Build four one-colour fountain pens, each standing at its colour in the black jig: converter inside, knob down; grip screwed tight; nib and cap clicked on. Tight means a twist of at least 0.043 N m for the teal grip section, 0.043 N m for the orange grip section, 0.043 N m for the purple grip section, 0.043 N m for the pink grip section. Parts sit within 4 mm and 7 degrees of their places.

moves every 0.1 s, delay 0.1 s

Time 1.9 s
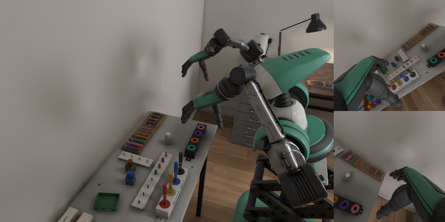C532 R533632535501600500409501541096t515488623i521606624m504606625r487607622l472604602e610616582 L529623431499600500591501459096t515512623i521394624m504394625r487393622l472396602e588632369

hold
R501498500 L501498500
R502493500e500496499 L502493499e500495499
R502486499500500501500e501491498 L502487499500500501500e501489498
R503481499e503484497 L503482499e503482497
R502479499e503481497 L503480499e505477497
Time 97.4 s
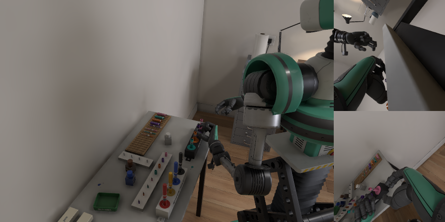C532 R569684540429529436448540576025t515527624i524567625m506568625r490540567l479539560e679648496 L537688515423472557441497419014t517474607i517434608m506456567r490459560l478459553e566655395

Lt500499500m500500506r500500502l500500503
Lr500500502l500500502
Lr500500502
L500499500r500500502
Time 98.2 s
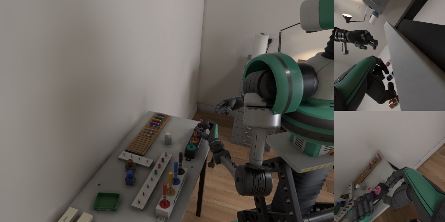C532 R569684540429529436448540576025t515527624i524567625m506568625r490540567l479539560e679648496 L537685515423472557441497419013t517472607i517433608m506456574r490459565l479460559e567654394

L500478499
L500484500
L501491500
Le497499498
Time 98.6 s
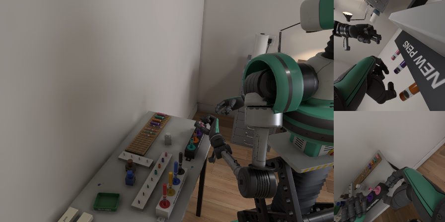C532 R569683540429529436448540576025t515527624i524567625m506568625r490540567l479539560e679648496 L537678515423472557441497419013t517472607i517433608m506456574r490460566l479461560e568653391

hold
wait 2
Lt501501501i500499502
Lt501506509i498492511
Lt501520517i497477517
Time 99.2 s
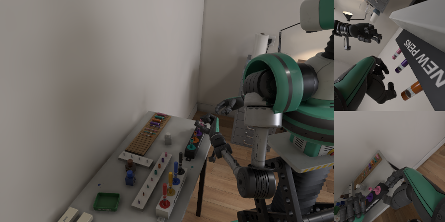C532 R569683540429529436448540576025t515527624i524567625m506568625r490540567l479539560e679648496 L537677515423472557441497419013t517473607i517433608m506456574r490460566l479461560e567652390

Lt500532515i498469513
Lt498531507i500475505
Li501484499
Lt498510499
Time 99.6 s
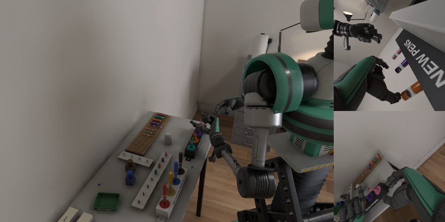C532 R569684540429529436448540576025t515527624i524567625m506568625r490540567l479539560e679648496 L537677515423472557441497419059t518503624i515401625m506456574r490460566l479461560e567652390

hold
hold
L497494500498500497500t499489502i500505502
L493487500496499493500t499486502i500511502
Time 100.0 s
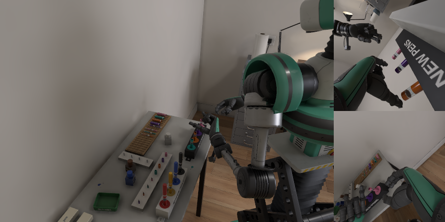C532 R569684540429529436448540576025t515527624i524567625m506568625r490540567l479539560e679648496 L537677515423472557441497419072t516512623i515394624m506456574r490460566l479461560e567652390

L488477501493498486500t500485501i500511502
L482470502490498481500t500490500i500512500
L476468502489498478500t500492499i500510499
L471472502488498476500t500489500i500510500
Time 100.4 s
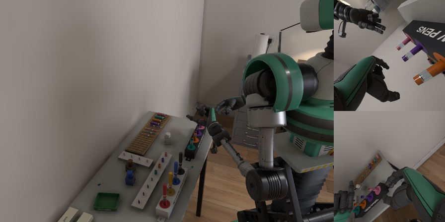C532 R569683540429529436448540576025t515527624i524567625m506568625r490540567l479539560e679648496 L530668516418496557443499418047t515495625i515410626m506456574r490460566l479461560e574651388

L467479503488497475500t500488500i500511500e530513538
L464486503487497475500t500489500i500513500e503517542
L461494503487497475500t500491500i500511500e473518538
L458499503487497475500t500492500i500512500e449515531
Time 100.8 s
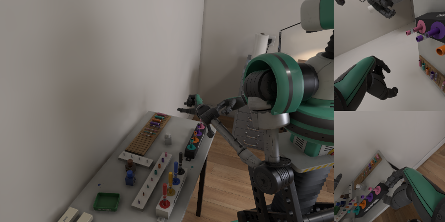C532 R569683540429529436448540576025t515527624i524567625m506568625r490540567l479539560e679648496 L516661517421534551446503416027t515482625i515424625m506456574r490460566l479461560e584656400

L456504503487497475500t500491500i500512500e434508525
L456508503487497475500t500490500i500506500e428499522
L456513503487497475500t500496500i500505500e435494525
L456517503487497476500t500498500i500501500e446491531
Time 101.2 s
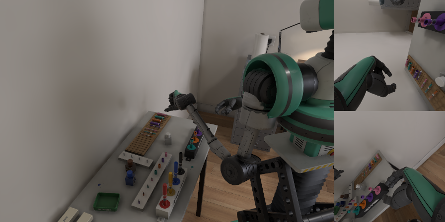C532 R569683540429529436449540576025t515527624i524567625m506568625r490540567l479539560e679648496 L499665519437568538451504413011t515471625i515435626m507456574r490460566l479461560e560659412

L457522504487497476500t500497499i500507499r500500499l500500499
L459526504488497476500t500498500i500501500r499500500l501500500
L462530504488497475500r500500501
L465533503488497476500r500500501
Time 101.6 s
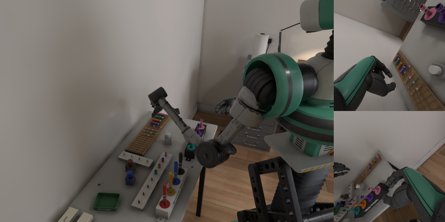C532 R569684540429529436449540576025t515527624i524567625m506568625r490540567l479539560e679648496 L482676520464591521456503410006t515469624i515439625m507456574r490460566l479461559e540654426

L470534503488497478500
L475534502489497480500
L482528501492498484500
L489519500495498489500
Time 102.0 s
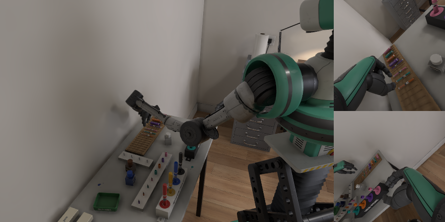C532 R569684540429529436449540576025t515527624i524567625m506568625r490540567l479539560e679648496 L472690521493600504461501408007t515469625i515438626m507456574r490460566l479461560e526643442

L496511500497499495500
hold
hold
hold
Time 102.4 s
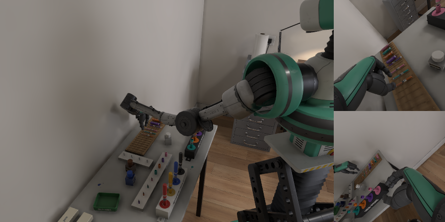C532 R569684540429529436448540576025t515527624i524567625m506568625r490540567l479539560e679648496 L470693521500600500461500408007t515469625i515438626m507456574r490460566l479461560e522636449

L509502497498500501500
L520504494495500502500
L533507491492500503500
L538509490491500503500
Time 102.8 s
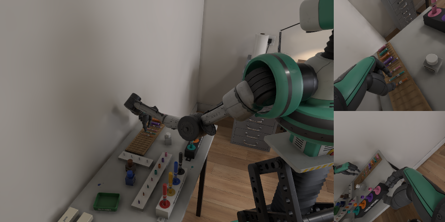C532 R569684540429529436448540576025t515527624i524567625m506568625r490540567l479539560e679648496 L475695520498600495461495408007t515469625i515438626m507456574r490460566l479461560e524640446

L532514492493500502500
L519516495
L506515498
L498511501
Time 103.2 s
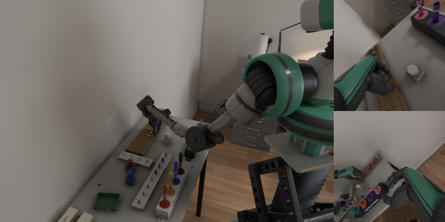C532 R569683540429529436448540576025t515527624i524567625m506568625r490540567l479539560e679648496 L486700516495599488462486409007t515469625i515438626m507456574r490460566l479461560e531647439

L492506504500500500500
L487502505
L484500506
L483500506
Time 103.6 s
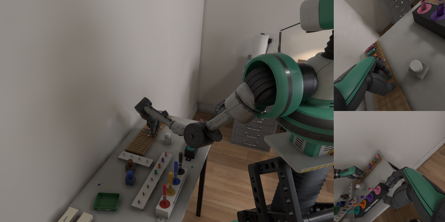C532 R569683540429529436448540576025t515527624i524567625m506568625r490540567l479539560e679648496 L482703518495599487462486409007t515469625i515438626m507456574r490460566l479461560e530646442

L483500506
L485500506
L488499505
L491499503
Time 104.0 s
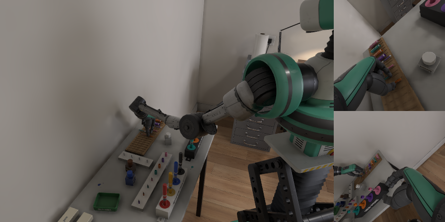C532 R569684540429529436448540576025t515527624i524567625m506568625r490540567l479539560e679648496 L476703520495599487462486409007t515469625i515438626m507456574r490460566l479461560e526640448

L495498501
L499496500
L502491499
L502486499
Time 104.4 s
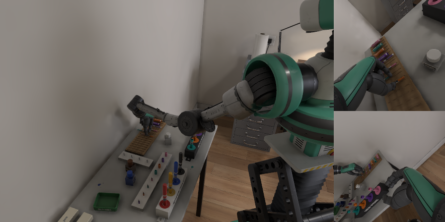C532 R569684540429529436448540576025t515527624i524567625m506568625r490540567l479539560e679648496 L474702521495599487462486409007t515469625i515438626m507456574r490460566l479461560e524638450

L495484502503500503500
L485486505506500507500
L474492508511501512500
L466496509515501515500
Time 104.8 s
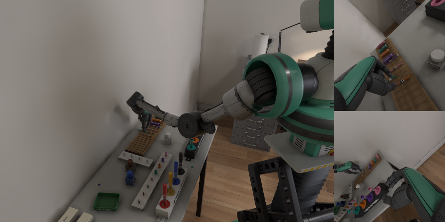C532 R569684540429529436448540576025t515527624i524567625m506568625r490540567l479539560e679648496 L470696523488599493462489408007t515469625i515438626m507456574r490460566l479461560e524639448

L469499508514501514500
L478500506510501511500
L489500504505501506500
hold
